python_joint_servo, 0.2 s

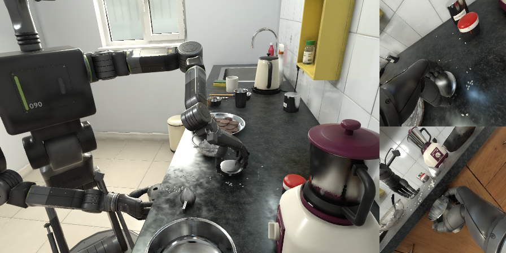R joints 11 1 -58 75 -135 -8 -128, 364 220 854, 3 100 -9, 100 -3 0, 68, tips 15 6 125, 21 88 125, 4 89 125, -12 90 122, -28 89 109. L joints 96 59 -120 97 -128 79 -63, 482 442 933, 1 2 -100, -39 -92 -3, 72, tips 15 -2 124, 22 -89 125, 4 -89 125, -13 -82 121, -28 -84 109. Torso joints 369. Camera 980 -40 1410, -76 50 -42, 57 82 -6
right.servo_j([0.190, 0.021, -1.006, 1.306, -2.358, -0.136, -2.227])
right.gripper.move(0.068)
right.move_thumb(0.015, 0.006, 0.125)
right.move_index(0.021, 0.088, 0.125)
right.move_middle(0.004, 0.089, 0.125)
right.move_ring(-0.012, 0.090, 0.122)
right.move_little(-0.028, 0.089, 0.109)
left.servo_j([1.669, 1.024, -2.098, 1.688, -2.237, 1.372, -1.096])
left.gripper.move(0.072)
left.move_thumb(0.015, -0.002, 0.124)
left.move_index(0.022, -0.089, 0.125)
left.move_middle(0.004, -0.089, 0.125)
left.move_ring(-0.013, -0.082, 0.121)
left.move_little(-0.028, -0.084, 0.109)
torso.move(0.369)

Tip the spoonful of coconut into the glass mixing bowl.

right.gripper.move(0.053)
right.move_thumb(0.016, 0.028, 0.123)
right.move_index(0.021, 0.077, 0.125)
right.move_middle(0.004, 0.083, 0.124)
right.move_ring(-0.013, 0.086, 0.122)
right.move_little(-0.028, 0.090, 0.109)
left.servo_j([1.658, 1.000, -2.082, 1.554, -2.205, 1.273, -1.230])
left.gripper.move(0.057)
left.move_thumb(0.016, -0.034, 0.122)
left.move_index(0.021, -0.071, 0.124)
left.move_middle(0.004, -0.080, 0.125)
left.move_ring(-0.013, -0.079, 0.121)
